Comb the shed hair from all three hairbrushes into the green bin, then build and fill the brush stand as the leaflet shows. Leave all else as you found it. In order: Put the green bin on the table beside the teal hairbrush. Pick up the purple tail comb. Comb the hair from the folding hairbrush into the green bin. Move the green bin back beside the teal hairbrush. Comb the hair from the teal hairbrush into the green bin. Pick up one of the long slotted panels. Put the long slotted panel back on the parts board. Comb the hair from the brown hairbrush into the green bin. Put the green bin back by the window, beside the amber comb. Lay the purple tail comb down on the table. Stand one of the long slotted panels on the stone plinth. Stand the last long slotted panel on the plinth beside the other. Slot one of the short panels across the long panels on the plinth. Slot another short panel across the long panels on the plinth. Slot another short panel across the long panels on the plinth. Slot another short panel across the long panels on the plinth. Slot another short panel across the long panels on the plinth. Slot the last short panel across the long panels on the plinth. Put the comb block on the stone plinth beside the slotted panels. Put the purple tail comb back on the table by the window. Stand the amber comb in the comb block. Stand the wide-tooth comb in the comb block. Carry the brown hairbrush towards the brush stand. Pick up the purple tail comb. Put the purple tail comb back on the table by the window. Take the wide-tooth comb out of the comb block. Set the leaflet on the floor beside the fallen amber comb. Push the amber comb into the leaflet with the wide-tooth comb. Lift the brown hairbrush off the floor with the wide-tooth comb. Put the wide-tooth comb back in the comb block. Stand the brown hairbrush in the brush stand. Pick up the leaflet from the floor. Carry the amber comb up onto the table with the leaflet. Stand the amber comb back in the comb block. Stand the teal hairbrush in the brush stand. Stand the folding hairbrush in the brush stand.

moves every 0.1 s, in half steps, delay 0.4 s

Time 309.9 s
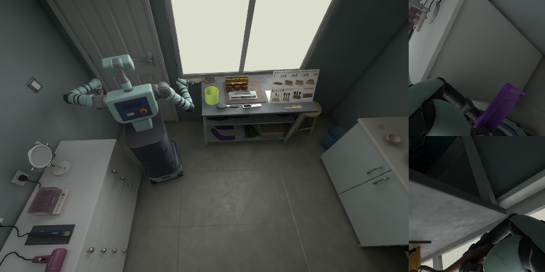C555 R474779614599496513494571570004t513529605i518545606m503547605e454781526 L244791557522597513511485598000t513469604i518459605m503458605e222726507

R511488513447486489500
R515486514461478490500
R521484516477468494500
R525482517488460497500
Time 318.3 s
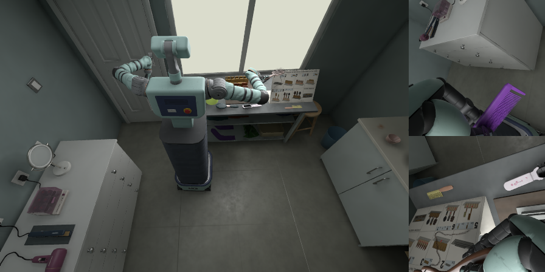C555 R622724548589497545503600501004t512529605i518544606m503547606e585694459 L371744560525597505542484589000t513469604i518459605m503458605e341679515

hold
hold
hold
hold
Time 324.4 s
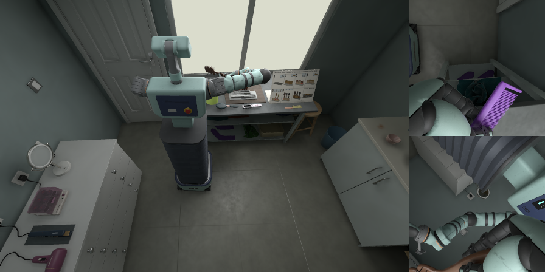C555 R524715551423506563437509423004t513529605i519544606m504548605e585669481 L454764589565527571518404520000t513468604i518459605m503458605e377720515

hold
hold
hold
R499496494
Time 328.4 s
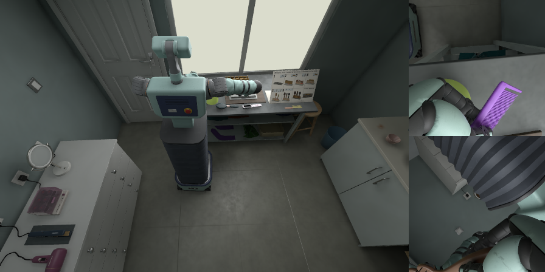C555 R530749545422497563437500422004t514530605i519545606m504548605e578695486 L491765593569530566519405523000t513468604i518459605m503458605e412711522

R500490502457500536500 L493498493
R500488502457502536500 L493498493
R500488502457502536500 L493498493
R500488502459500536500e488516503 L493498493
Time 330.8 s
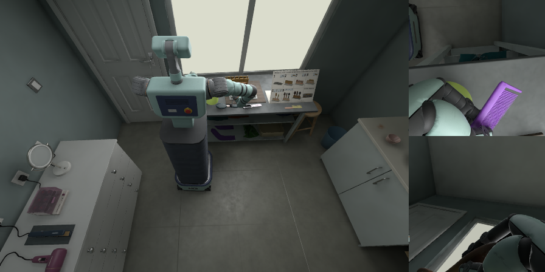C555 R533744548425499566494400493004t514530605i519545606m504548605e572705487 L489766591569530566519405523000t513468604i518459605m503458605e410712522

R504478498502526500500 L444472497509508513500e440488521
R506472498502538500500 L424464498516510521500e423490517
R508468497502548500500 L410456500518512525500
R508466497504552500500 L402452498518514527500
R510464499504552500500 L405454498518512525500
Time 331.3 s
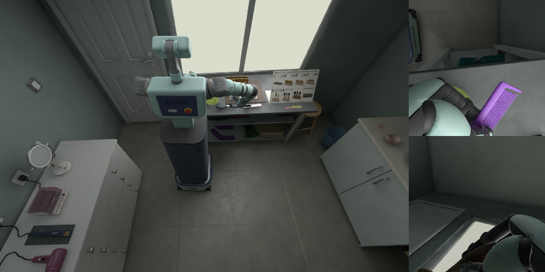C555 R533743548429500570494400493004t514530605i519545606m504548605e574704486 L486764591569531566522405521000t513468604i518459605m503458605e406712523

R510464501504552500500e510494479 L420462499516510523500
R510466501504554500500t503529486i496478490m500490495e505500484 L442472501511508517500
R510466503504554500500 L462480501507506509500
R510466503504552500500 L480488500
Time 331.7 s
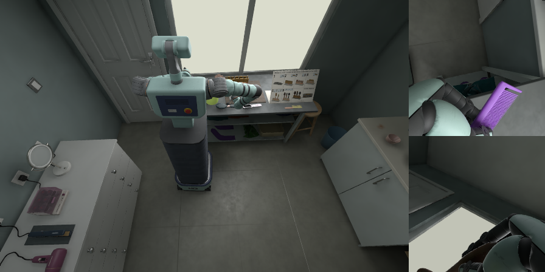C555 R536738549452499588492401494004t514530605i519545606m504548605e579699479 L470757591569534564537408509000t513468604i518459605m503458605e387708526

R508466503504552500500 L492494499500500502500
R508464503504554500500
R508464503504554500500
R506468503504548500500
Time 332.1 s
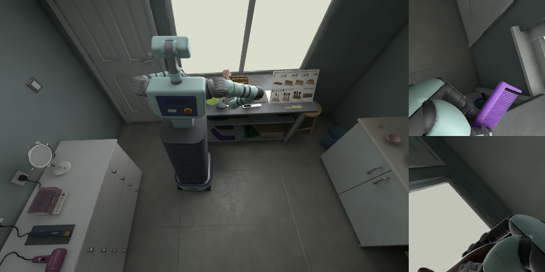C555 R540729550496497600489401497004t514530605i519545606m504547605e580699474 L455750591568537563551414496000t513468604i518459605m503458605e375704526

R506472503502542500500e478536502
R504478504502532500500
R502484502502520500500
R500490498502510500500
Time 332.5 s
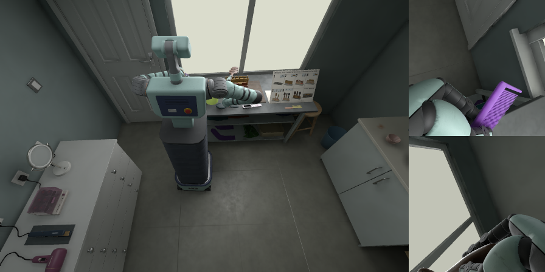C555 R544723551536495593488401499004t513530605i519545606m504547605e578706471 L454750591568538563552415496000t513468604i518459605m503458605e375704526

hold
hold
R498496498
B500501500
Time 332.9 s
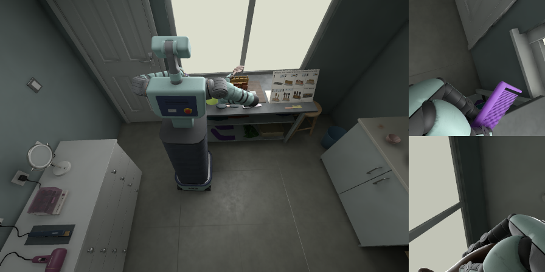C555 R546718552557495582489401501004t513530605i519545606m504547605e574712471 L454750591568538563552415496000t513468604i518459605m503458605e375704527

B501508500
B503522501
R490494499500500498500 B506537502
B507548502
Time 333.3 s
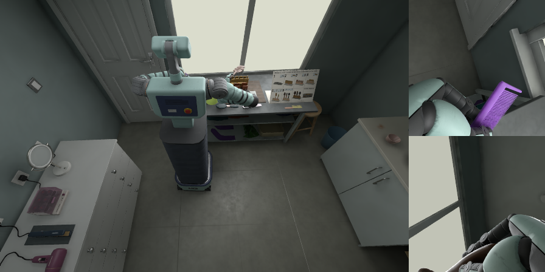C555 R547718552558494581489401501004t513530605i519545606m504547605e574712470 L454749591568538563552415496000t513468604i518459605m503458605e375704527

L482500501 B507553503
B507551503
B507544502
B505533501
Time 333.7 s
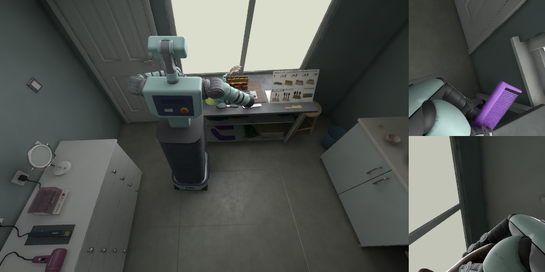C555 R536718554558494581489401501004t513530605i519545606m504547605e565713473 L443749593567538563552415496000t513468604i518459605m503458605e365704528

B503518501
B504508500
B513510500
B524519500
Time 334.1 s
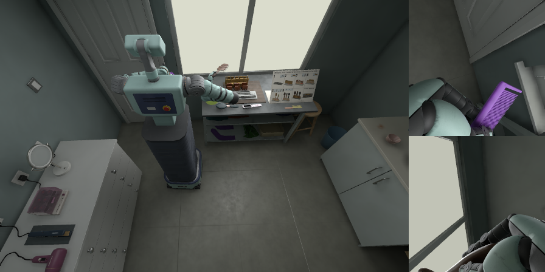C555 R511717560557494582487401501004t513530605i519545606m504547605e543712477 L418750598568537564551414496000t513468604i518459605m503458605e344704532

B534528500
B539534500
B541535500
B537531500
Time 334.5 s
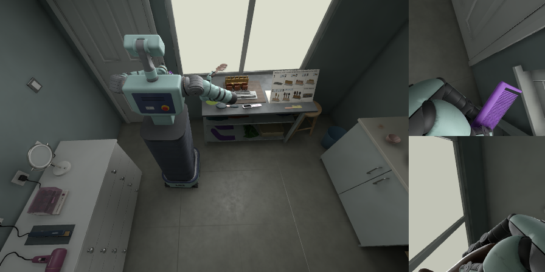C555 R510718562558494582489401500004t513530605i519545606m504547605e537712481 L416748600567538564553415496000t513468604i518459605m503458605e337704535

B529524500
B518515499
B507506499
hold
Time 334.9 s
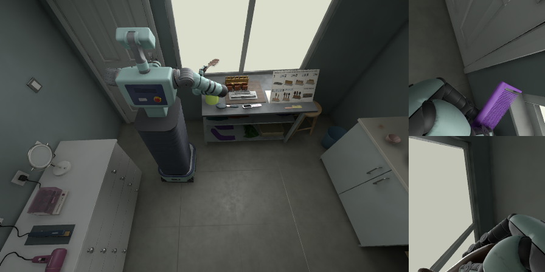C555 R492718583557494582488401502004t513530605i519545606m504547605e523713498 L399750620567538564551414497000t513468604i518459605m503458605e323704551

hold
hold
hold
hold
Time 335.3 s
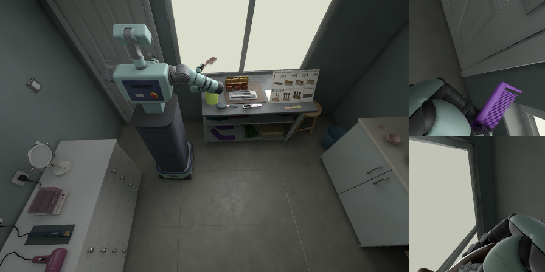C555 R489718588558494582488401501004t513530605i519545606m504547605e517712505 L396750626567538563552415496000t513468604i518459605m503458605e317704560

Rt505530485i497480490
hold
hold
hold
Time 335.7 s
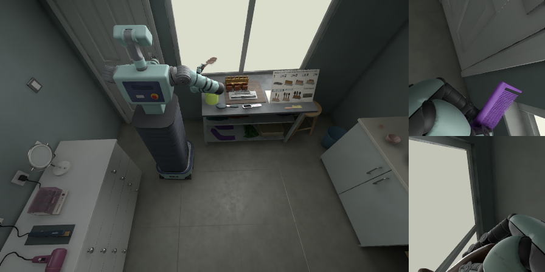C555 R489718588558494582488401501004t513530605i519545606m504547605e517712506 L396750626567538563552415496000t513468604i518459605m503458605e317704560

R498498498 L498498498
R496506500e495520490 L498506500e500500506
R496516500e490542477 L498518500e499504510
R498528498e488556473 L498530498e497514512
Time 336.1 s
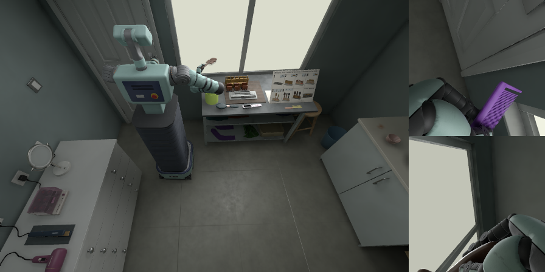C555 R489718587558494582488401501004t514530605i519546606m504547605e517712506 L396749626567538564552415496000t513468604i518459605m503458605e317704560

R500536498e488562475 L498536498e497522512
R498544498e484568475 L498544498e499530512
R498544498500500500500e484564479 L498546498e499532512
R498538498e491556485 L498538498e499532512
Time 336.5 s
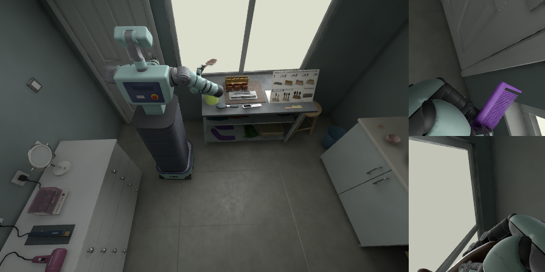C555 R489720588558494582488401501004t514530605i519546606m504547605e516717504 L396752626567538564552415496000t513468604i518459605m503458605e317704561

R498536498e493552486 L498536498498500500500e497534512
R498536498e491554487 L498538498e497534512
R498536496e491554487 L500536498e497534512
R498538496e491554489 L500538498e497536512
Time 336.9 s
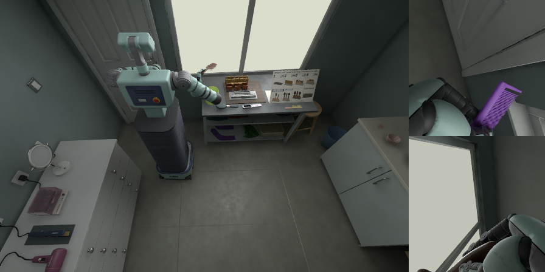C555 R489732588558495581488401502004t514530605i519546606m504547605e512731498 L396763626567538564552415496000t513468604i518459605m503458605e317711564

R498538498e489554489 L498540498e497538512
R498536498e491552491 L498534498e495536512
R498534498e491550491 L498534498e495536512
R498536498e489552489 L498536498e497536514
